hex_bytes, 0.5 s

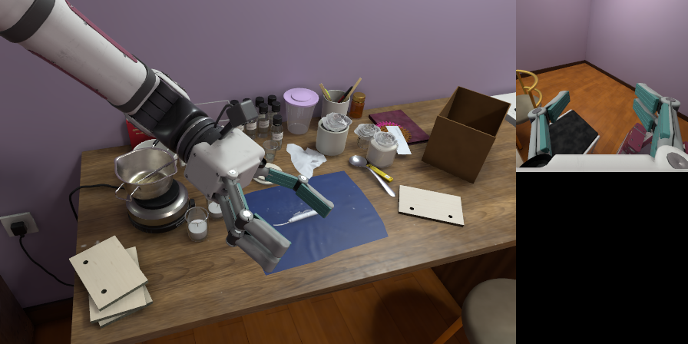R 56 341 305, 74 27 -61, -58 -21 -79, 101. Camera 1455, 1 65 76, 100 -2 0

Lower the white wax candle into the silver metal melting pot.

5672E1722A774D75AF413
